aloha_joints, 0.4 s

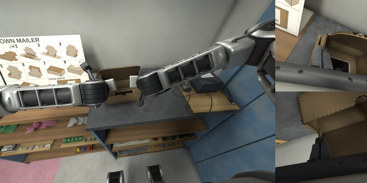R joints 99 28 -114 121 -149 79 112, 495 -69 923, 81 2 -59, 2 100 7, 2. L joints 76 34 -90 125 -158 97 100, 480 106 921, 80 11 -59, 18 -98 7, 2. Torso joints 359. Base. Camera 120 -10 1233, 69 -9 -72, -13 -99 0
[1.322, 0.592, -1.578, 2.183, -2.760, 1.694, 1.746, 0.02, 1.729, 0.481, -1.982, 2.119, -2.596, 1.376, 1.963, 0.02, 0.359, 0.000, 0.000, 0.000]

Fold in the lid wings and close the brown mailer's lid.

[1.323, 0.589, -1.575, 2.178, -2.755, 1.696, 1.744, 0.00, 1.727, 0.480, -1.982, 2.117, -2.596, 1.376, 1.963, 0.17, 0.359, 0.000, 0.000, 0.000]
